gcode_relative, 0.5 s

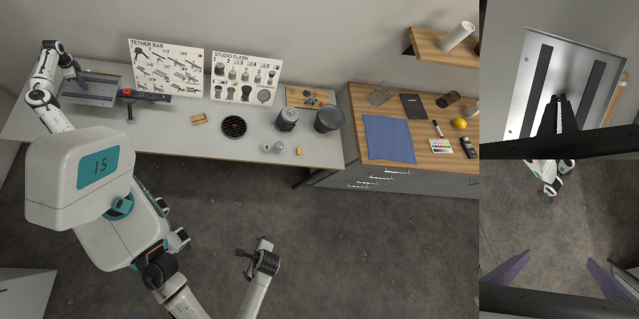R 329 -430 253, 0 0 -100, 90 43 0, 128. L 169 815 143, 0 0 -100, 30 95 -1, 8. Base. Camera 234 -269 1218, 31 20 -93, 77 -63 12

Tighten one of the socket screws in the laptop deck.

T2 G91 G1 X-0.2 Y0.6 Z-0.4 A0.0 B0.0 C-58.8 S0.0
